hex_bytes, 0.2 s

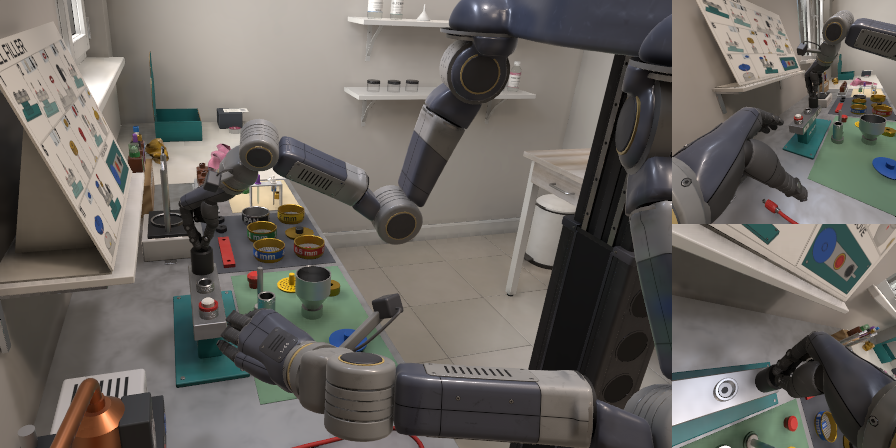R -233 446 904, -2 100 3, -93 -3 36, 0, tips 14 41 124, 24 50 125, 6 51 125, -10 41 66, -21 39 60. L -57 443 585, -6 74 67, 81 43 -39, 96, tips 15 12 123, 21 -106 124, 4 -106 125, -13 -107 122, -28 -104 102. Base. Camera 619, 2 40 92, 100 -5 0

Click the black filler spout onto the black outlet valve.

8067EF860800800800FF680A8877CE7EF7C27E87FA7C87DE8007FF7E38058007ED80280A7F8800800800000800800800800800800800800800800800800800800800800800800
